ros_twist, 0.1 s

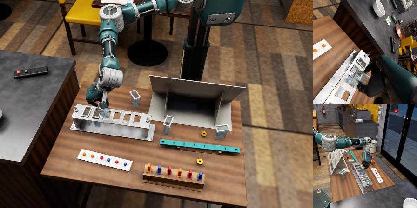R 398 -588 179, -18 23 -96, -31 -94 -16, 17, tips 15 24 124, 15 67 125, 6 45 63, -10 42 56, -22 42 51. Base. Camera 1212 -525 1099, -64 14 -75, 18 98 4

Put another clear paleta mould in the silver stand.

twist: {linear: {x: 0.003, y: -0.002, z: -0.011}, angular: {x: -0.19, y: 0.02, z: -0.09}}
gripper: {position: 0.002}
thumb: {thumb_x: 0.000, thumb_y: 0.000, thumb_z: 0.000}
index: {index_x: 0.000, index_y: 0.000, index_z: 0.000}
middle: {middle_x: 0.000, middle_y: 0.000, middle_z: 0.000}
ring: {ring_x: 0.000, ring_y: 0.000, ring_z: 0.000}
little: {little_x: 0.000, little_y: 0.000, little_z: 0.000}
cmd_vel: {linear: {x: 0.000, y: 0.000}, angular: {z: 0.00}}
